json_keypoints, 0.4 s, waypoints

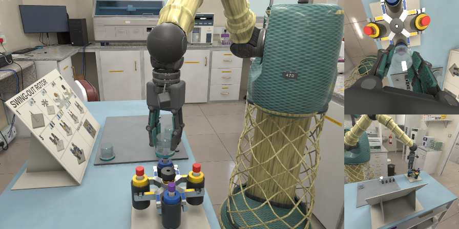R 871 -255 182, 0 -2 -100, 11 -99 2, 42. Camera 1387 5 475, -84 -40 -37, -43 90 1
{"arm": {"points": [871.6, -253.0, 301.9, 868.0, -224.8, 181.3, 874.9, -286.2, 182.6]}}

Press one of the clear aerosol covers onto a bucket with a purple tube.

{"arm": {"points": [876.1, -250.7, 292.5, 871.6, -227.6, 172.0, 877.4, -279.5, 173.1]}}
